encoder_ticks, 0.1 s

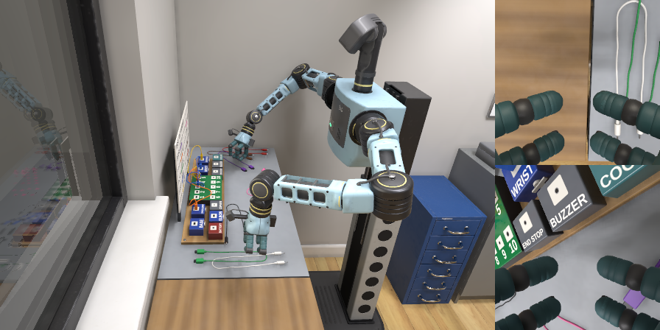R joints 90 79 -125 104 -69 22 -55, 472 -309 63, 42 45 -79, -39 -70 -61, 26, tips 19 -21 109, 19 21 109, -19 21 109, -19 -21 109. L joints 70 81 -81 111 -101 75 -59, 439 379 137, 12 0 -99, 0 -100 0, 20, tips 19 18 109, 19 -18 109, -19 -18 109, -19 18 109. Torso joints 739. Base. Camera 524 1174 854, -7 -87 -48, -100 6 4
3075,2950,621,3236,1265,2303,1420,26,19,-21,109,19,21,109,-19,21,109,-19,-21,109,2842,2973,1128,3311,904,2902,1375,20,19,18,109,19,-18,109,-19,-18,109,-19,18,109,739,0,0,2048

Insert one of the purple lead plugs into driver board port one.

3097,2930,645,3222,1151,2508,1651,26,19,-21,109,19,21,109,-19,21,109,-19,-21,109,2842,2974,1128,3311,904,2902,1375,20,19,18,110,19,-18,109,-19,-18,109,-19,18,109,739,0,0,2048
